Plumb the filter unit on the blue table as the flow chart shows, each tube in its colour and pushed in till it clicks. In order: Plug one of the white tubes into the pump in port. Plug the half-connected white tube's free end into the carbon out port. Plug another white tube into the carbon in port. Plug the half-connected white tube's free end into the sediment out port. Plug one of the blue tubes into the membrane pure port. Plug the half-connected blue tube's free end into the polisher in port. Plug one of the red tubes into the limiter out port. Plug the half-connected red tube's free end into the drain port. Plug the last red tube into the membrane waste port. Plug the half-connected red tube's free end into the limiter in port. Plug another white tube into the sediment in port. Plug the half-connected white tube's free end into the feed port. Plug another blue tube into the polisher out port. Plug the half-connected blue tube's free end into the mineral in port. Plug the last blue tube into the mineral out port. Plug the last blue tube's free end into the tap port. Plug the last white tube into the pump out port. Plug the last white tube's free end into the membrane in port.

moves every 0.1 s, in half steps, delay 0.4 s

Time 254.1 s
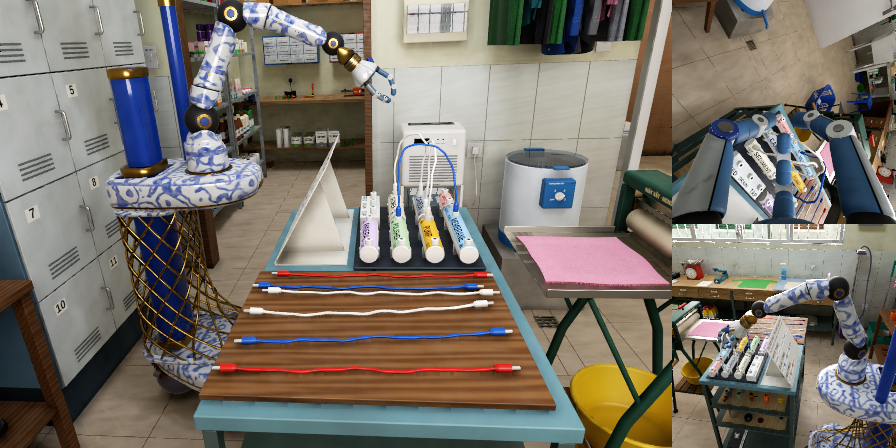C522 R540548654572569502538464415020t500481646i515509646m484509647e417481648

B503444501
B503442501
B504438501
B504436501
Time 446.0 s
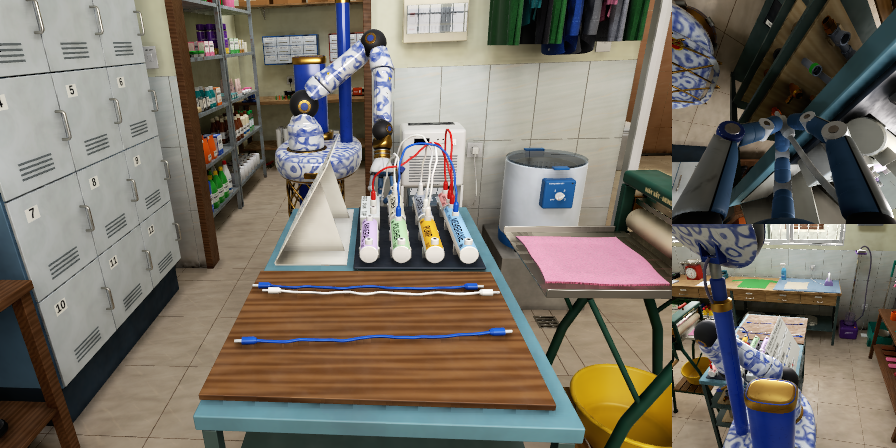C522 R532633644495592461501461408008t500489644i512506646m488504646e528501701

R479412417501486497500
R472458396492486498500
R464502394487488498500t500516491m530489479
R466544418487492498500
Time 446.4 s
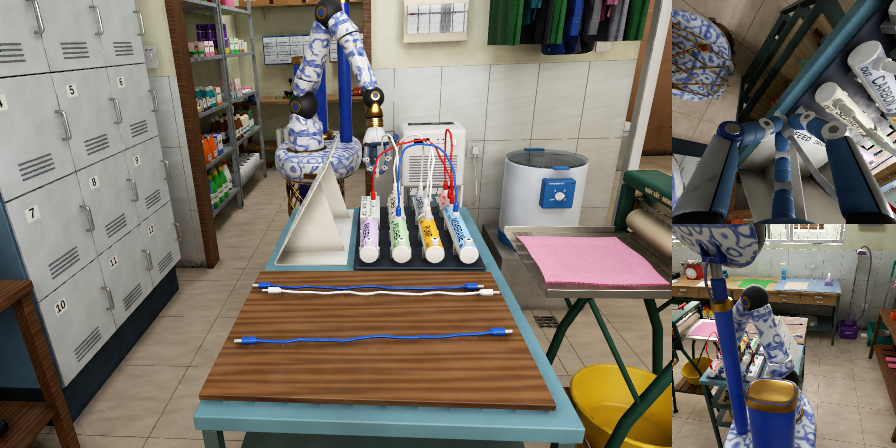C522 R528605643502596473507472404008t500490644i512506646m488504646e488478686

R475564452
R487560482495500499500i470487478m530490478
R495540496
R499520503
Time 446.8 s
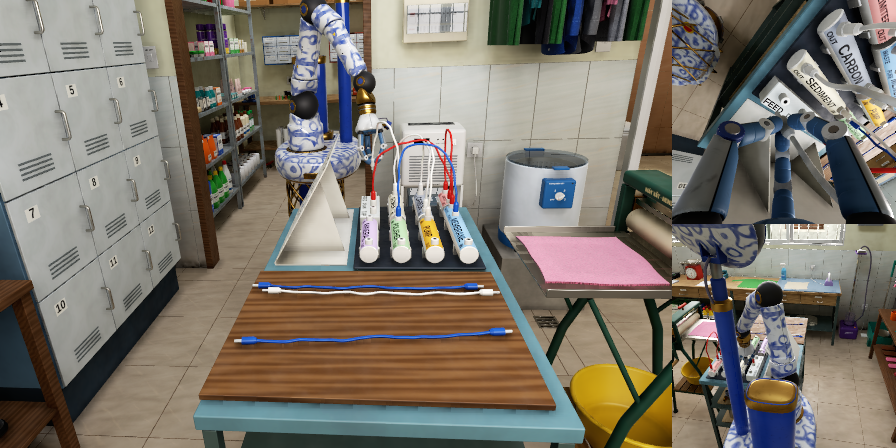C522 R523596624507595470516469406008t500490644i512506646m488505646e480477684

hold
hold
hold
hold
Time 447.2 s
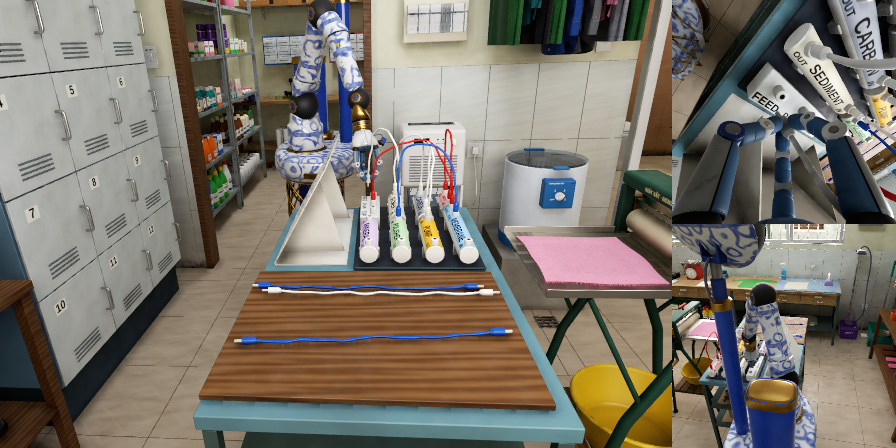C522 R519607618508594466516465408008t500490644i512507646m488505646e487481676

hold
R508506502495500499500
R516510504489500497500
R523512507486500496500
R520508507486500496500t500515492i470487479m531490478
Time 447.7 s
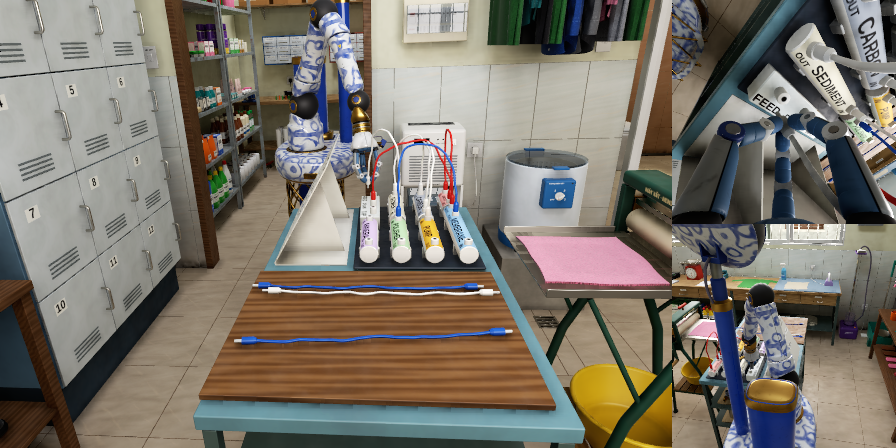C522 R519608618508594466516465408008t500490644i512507646m488505646e488481676

R512504500491498496500
R503506494
R497510490
R498510492
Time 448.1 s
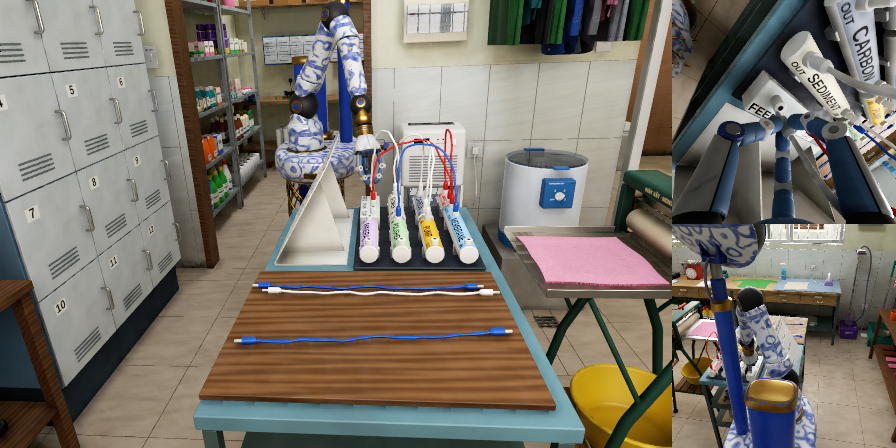C522 R522610619510591459516458410008t500490644i512507646m488505646e498483681

R498508497
R500508500
hold
hold
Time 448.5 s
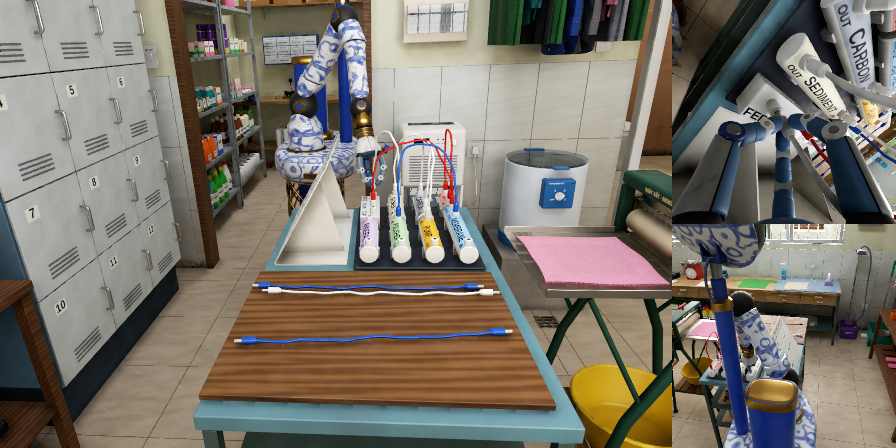C522 R523611618512590457516456412008t500490645i512507646m488505646e506485686

hold
R500506500
R500510500t500513492i469487478m531490478
R500514500
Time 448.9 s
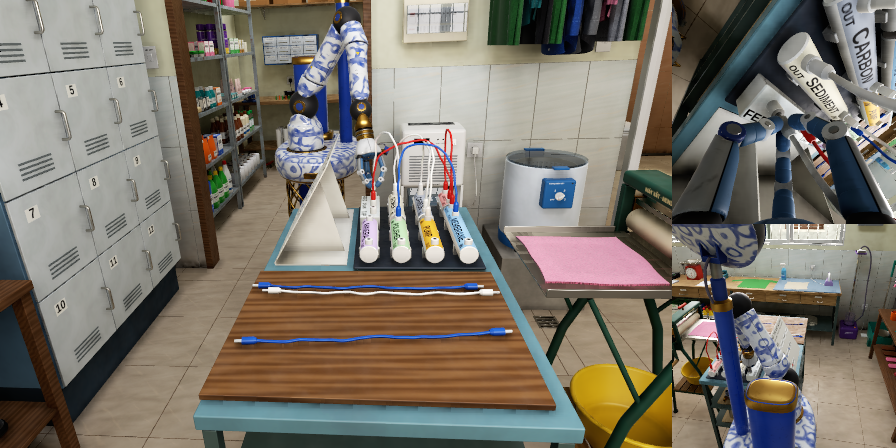C522 R523612618512589457516455412008t500490645i512507646m488505646e508487686

R502514499
R500514500
R499518498
R499520498
R501524497t500516490i472483479m527484480
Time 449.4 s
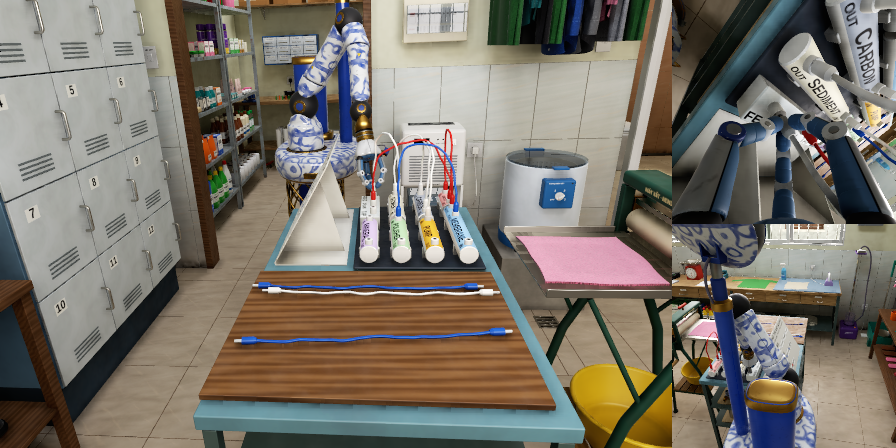C522 R523614618512589457516455412008t500490644i512507646m488506646e510488686

hold
R501500497500500500500
hold
hold
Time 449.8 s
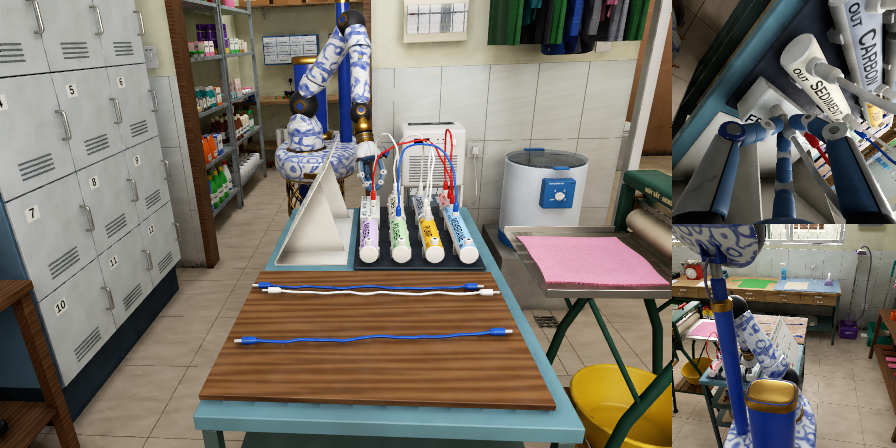C522 R523615618512589456515455412008t500491644i512508646m488507646e512489686

hold
hold
hold
R499502498501500502500t500515491i475486482m525489483
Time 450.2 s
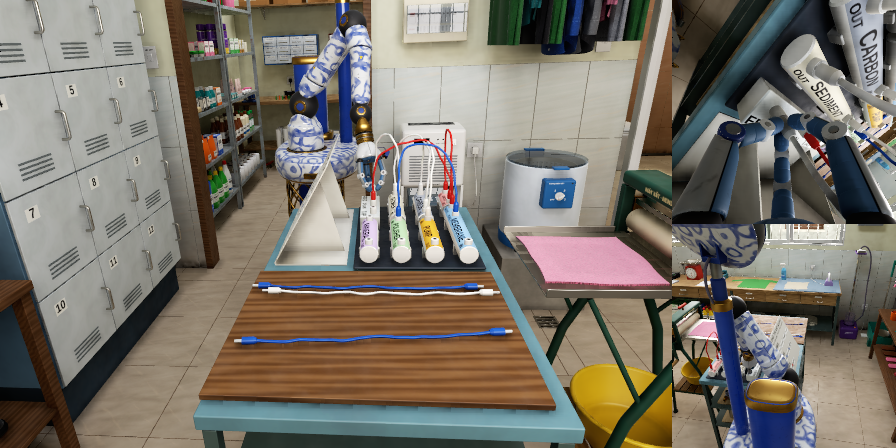C522 R523616618512589456516455412007t500491643i512507646m488503645e513490687

R499504498t500507496i488493493m512495493
Rt500499500i500499500m500499500
Ri501500500m499500500
Rt500498500i501500500m499500500
Rt500498500i501501499m499501499
